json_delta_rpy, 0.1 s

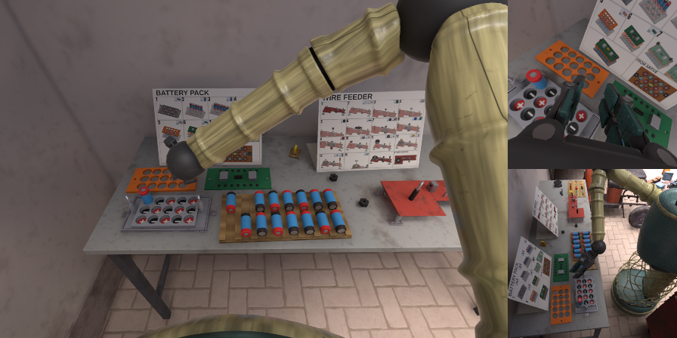R 612 343 157, 56 43 -71, 59 -81 -2, 36. Base. Camera 130 18 666, 71 15 -68, 21 -98 0

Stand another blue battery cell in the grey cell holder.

{"arm": {"position": {"x": 5.9, "y": -15.6, "z": -0.4}, "rotation": {"roll": -2.8, "pitch": 5.1, "yaw": -2.6}}}
